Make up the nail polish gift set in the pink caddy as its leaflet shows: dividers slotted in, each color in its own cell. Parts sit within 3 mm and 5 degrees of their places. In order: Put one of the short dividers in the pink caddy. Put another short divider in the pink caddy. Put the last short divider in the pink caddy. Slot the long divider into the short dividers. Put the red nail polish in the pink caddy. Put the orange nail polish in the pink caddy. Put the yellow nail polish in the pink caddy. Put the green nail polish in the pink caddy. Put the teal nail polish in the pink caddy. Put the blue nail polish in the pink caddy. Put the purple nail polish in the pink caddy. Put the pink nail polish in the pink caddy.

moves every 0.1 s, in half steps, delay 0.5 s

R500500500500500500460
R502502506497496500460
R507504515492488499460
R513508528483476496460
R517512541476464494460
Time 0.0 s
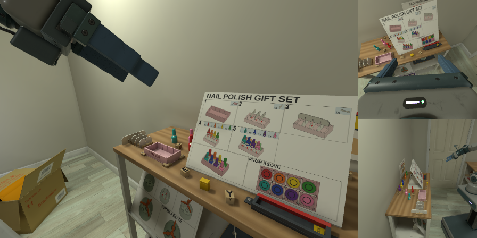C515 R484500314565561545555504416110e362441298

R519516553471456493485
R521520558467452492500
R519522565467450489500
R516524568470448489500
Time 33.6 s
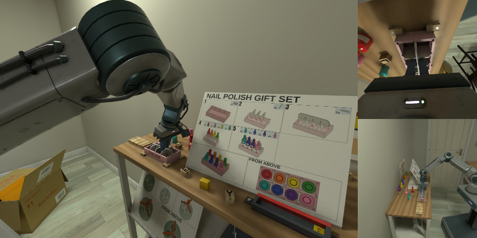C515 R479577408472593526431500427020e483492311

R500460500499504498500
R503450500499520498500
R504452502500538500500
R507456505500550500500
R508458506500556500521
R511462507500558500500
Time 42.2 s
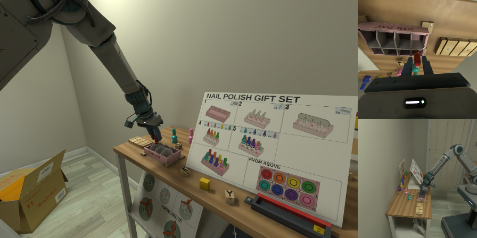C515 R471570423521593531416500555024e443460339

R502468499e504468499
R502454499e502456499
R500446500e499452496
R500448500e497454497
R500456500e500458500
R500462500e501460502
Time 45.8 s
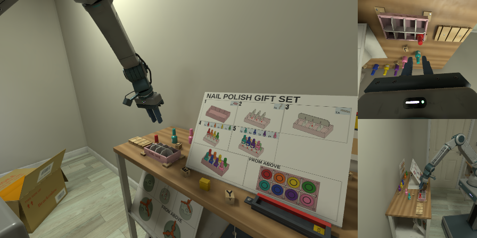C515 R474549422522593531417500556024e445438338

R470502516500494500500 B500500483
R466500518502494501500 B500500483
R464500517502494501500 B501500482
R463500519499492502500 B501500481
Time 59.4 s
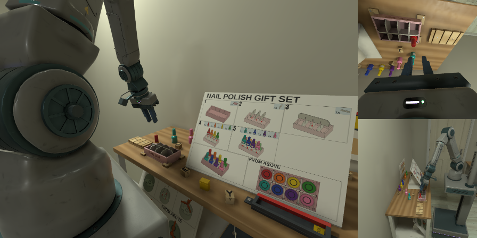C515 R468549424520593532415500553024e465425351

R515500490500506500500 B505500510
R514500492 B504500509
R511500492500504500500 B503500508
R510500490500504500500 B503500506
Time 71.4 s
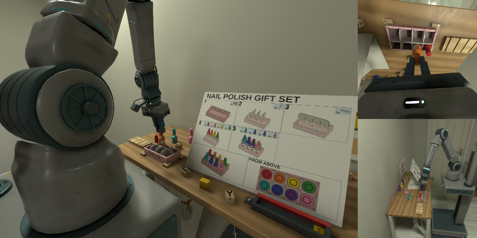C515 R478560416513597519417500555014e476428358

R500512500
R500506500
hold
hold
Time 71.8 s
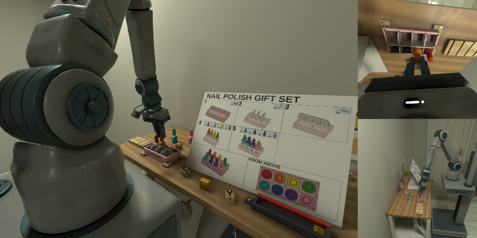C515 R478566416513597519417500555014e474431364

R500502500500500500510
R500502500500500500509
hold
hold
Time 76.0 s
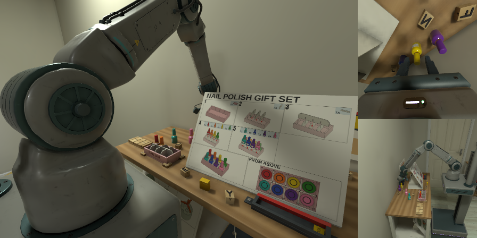C515 R551571433534594504488500599041e502454375

hold
hold
hold
R495484501498496499500
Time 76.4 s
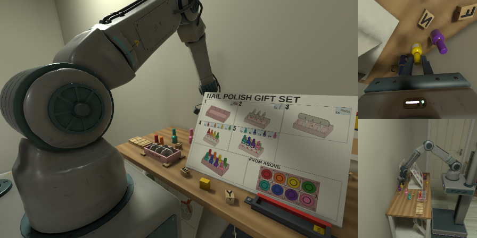C515 R551570433534594504488500599015e502454375

R485468502498492499500
R460456504498488499500e482466480
R437452504497486498500
R418460505494482499500
R405474504492480498500
R397486492494476499500
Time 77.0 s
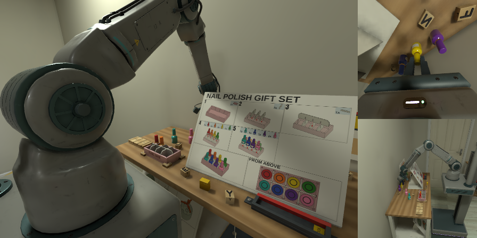C515 R550568434534594504486501599014e501454374

R397490478497474498500
R402490462500470500500
R405490452503466502500
R406488446504462505500
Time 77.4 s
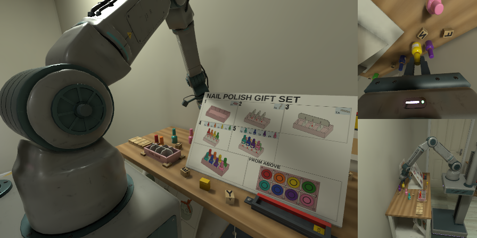C515 R536560435535594505474504597014e495445371

R408484443504460505500
R411484442502460504500e467458445
R416488445501462503500
R430496453501466503500
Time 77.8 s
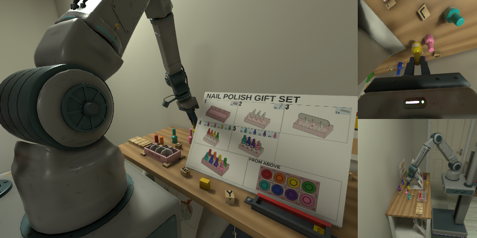C515 R514557429534593512455505589014e482437368

R446502465501470503500
R467510480499478502500
R486514492499486502500
R495512497499492502500
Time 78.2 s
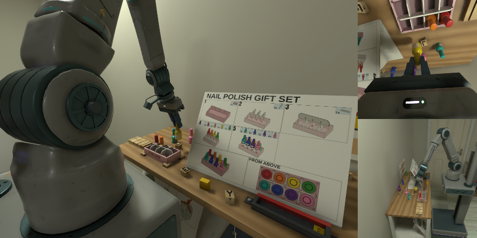C515 R494554417526594523431502572014e473427357

hold
hold
hold
hold
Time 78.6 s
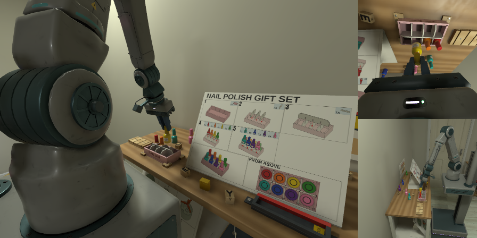C515 R485555411520594528418500557014e467423352

R502504501
R502510501
R500514500
R500516500
R500518500e481510524
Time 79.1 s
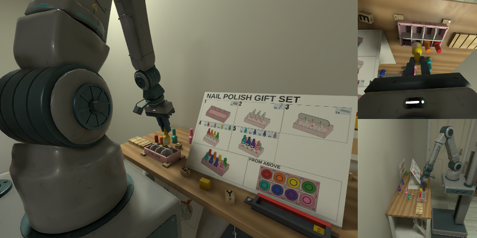C515 R484556411519594528417500555014e467423353

R500522500e483512525
R501528498e503516525
R501532498
R501530498
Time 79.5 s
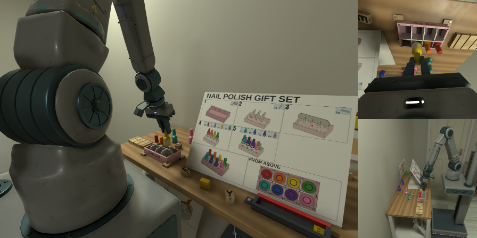C515 R484558411519594528417500555014e466424355

R502526501
R499520502
R500512500
hold
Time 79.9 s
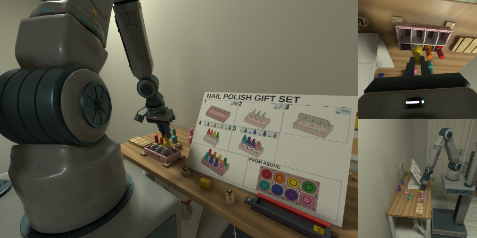C515 R484564411519594528417500555014e464427360

hold
R500500500
hold
R500500500500500500510
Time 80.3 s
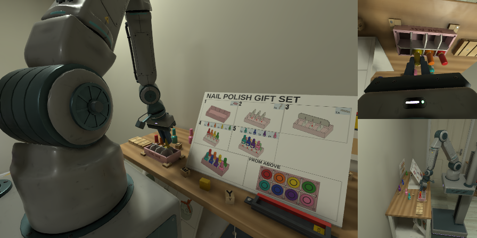C515 R484569411519594528417500555014e472431364

R500500500500500500509
hold
hold
R500500500
hold
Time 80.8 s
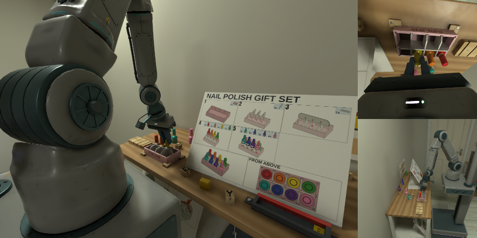C515 R485569411519594528417500555014e473431364

hold
R500484500
R501470498
R499468497498502499500
R500474500498506499500
R500480504499508497500
R504484505499510497500e484494492
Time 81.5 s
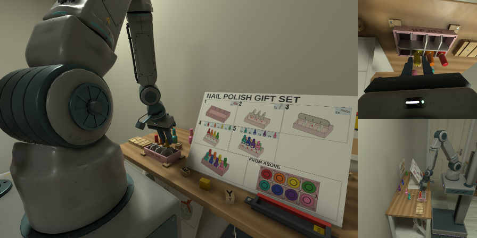C515 R485569411519594528417500555023e472431364

R514476508497516498500e518492485
R523464516495522497518e544490477
R545452527497530498500e550492474
R561442539498536496500e544496482
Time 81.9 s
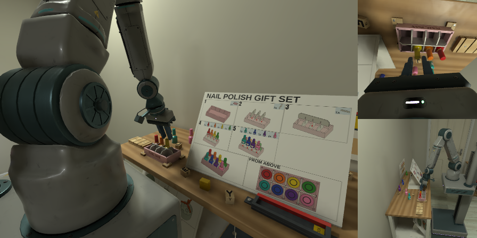C515 R485563411520594527418501557023e463427361

R569438548497538498500e537502492
R574438551497538498500
R578442549496536500500
R582446547496534500500
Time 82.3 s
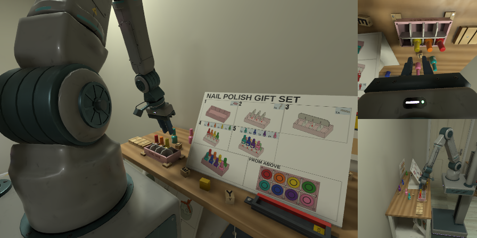C515 R487558413525594523425504566038e466426357

R586450542496534500500
R592454537496534500500
R597458521495532501500
R599462501492532502500
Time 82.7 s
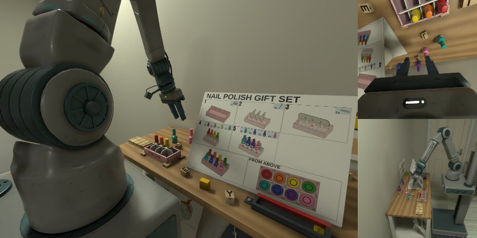C515 R501545422532594513446507584041e474426355

R600468476492530502500
R597478455493528503500
R593496442492524502500
R587514436490522501500e544518496
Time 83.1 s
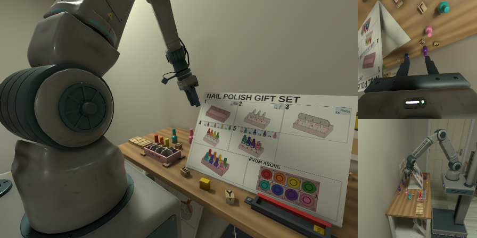C515 R522533432533594500472510595041e483432361

R582536437489520498500
R578550440490516497500
R569552443491512495500
R561550448491510495500
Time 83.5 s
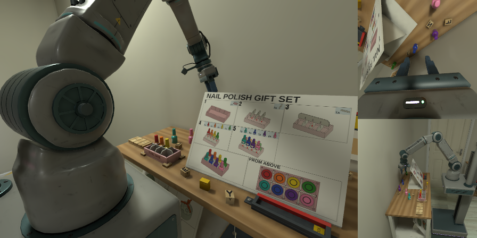C515 R541527427530595488491515598041e489435362

R554544453494506494500
R554540456498504496500
R552536456499502497500
R552536456
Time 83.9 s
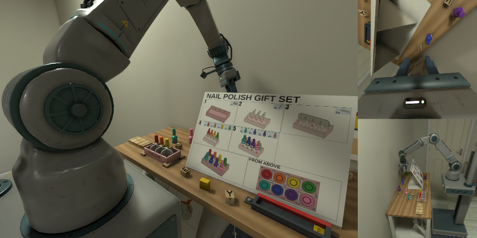C515 R559534414527593477505522597041e498440362

R550534455499500497500
R551532454
R553530455502496497500
R554530456504494498500e534512474
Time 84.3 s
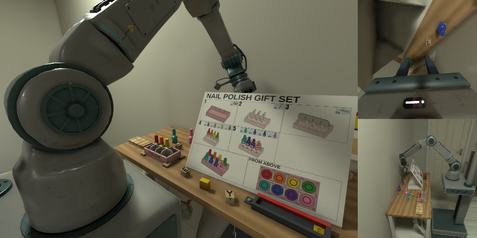C515 R571544403529591472511526596041e504445363

R555530456505494499500
R557528455507492500500
R556528457509488501500
R553528462509486501500
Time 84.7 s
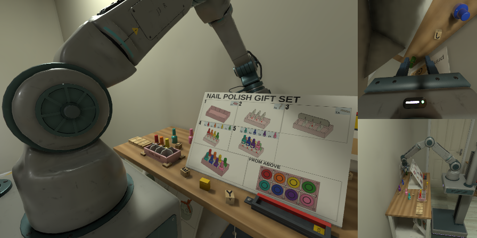C515 R584552392530591471512526596041e512449361

R543522472509488501500
R529514482507492500500
R514506492503494499500
R503502499
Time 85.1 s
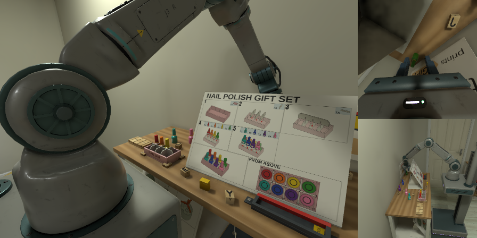C515 R596558383532592477506522597041e520452354

R500500500500500500500
hold
hold
hold
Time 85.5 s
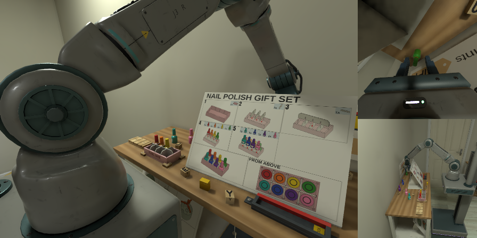C515 R603562377533593484499517599041e525454349

R513508494504494500500
R526516488508488502500
R534520483511484504500
R532518486513482505500
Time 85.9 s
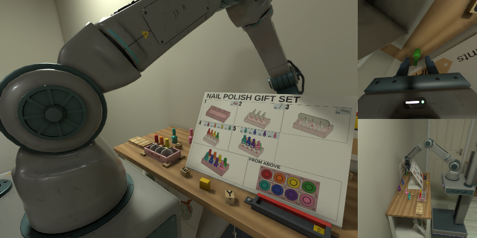C515 R604563377533593485498517599041e525454349

R528518489511480504500
R524516496510482506500
R518514501508486510500
R513508501505488510500
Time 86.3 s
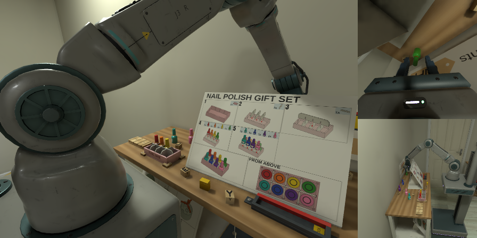C515 R607565375533594490492513599041e529457343

R511508502504490509500
R509506501502492508500
R504504500
hold
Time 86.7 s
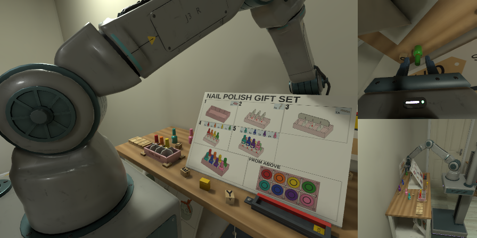C515 R612568374530595501480505598041e535460336

hold
R500500500500500500460
R500500500500500500460
R500500500500500500460
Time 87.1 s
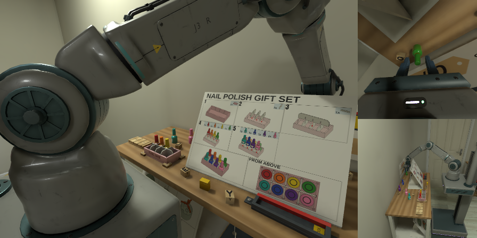C515 R615570374523597506472501596041e539466331

hold
hold
hold
hold
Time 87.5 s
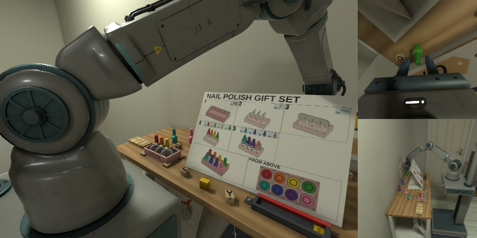C515 R615570374522597506472501596040e539466331

hold
R497492501499502495500
R493484503497506489500
R479480511492512486500
R464482518489518487500
R447482526488522488500
R435482531488524493500
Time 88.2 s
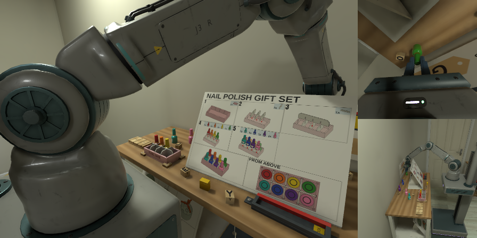C515 R615570374522597506472501596015e539466331

R427486536487522499500e451476559
R424490541487522502500
R421492546490520501500
R416492550490516501500
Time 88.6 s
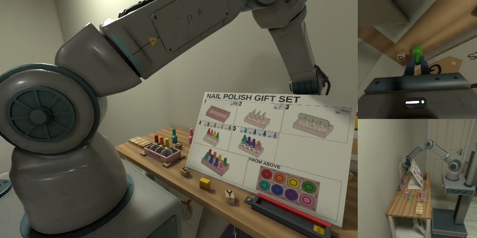C515 R611567376531595499480507598015e533459339

R413494555490512501500
R415494561491508499500
R417492565491502499500
R418490567492496502500
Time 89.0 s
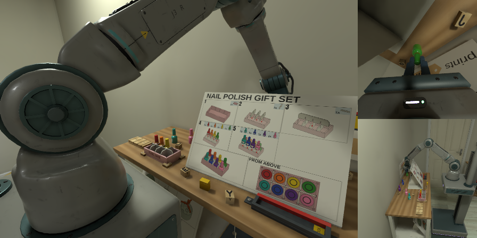C515 R596564384532594485497516599015e522453352

R420484571495492504500e467498527
R424478573497486505500e471494518
R428468573498480508500
R431458573498476511500
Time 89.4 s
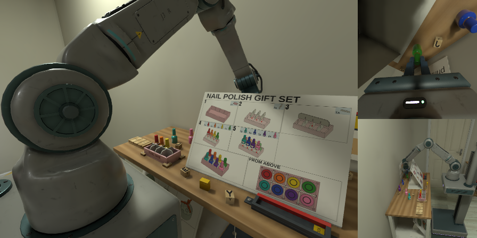C515 R578562396531592476506523597015e511451364

R436444569501474510500
R440432562504474509500
R440424550507474509500
R439422540508474507500
